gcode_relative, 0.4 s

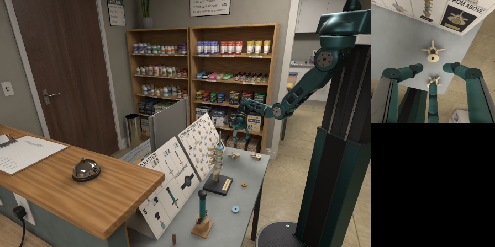R 235 -412 132, 0 0 -100, -86 -51 0, 49, tips 0 -33 152, 28 16 152, -29 17 152. Base. Camera 966 709 780, -29 -88 -37, -95 32 -3

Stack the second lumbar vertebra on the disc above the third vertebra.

G91 G1 X0.1 Y-0.1 Z-30.1 A0.0 B0.0 C0.0 S49.2
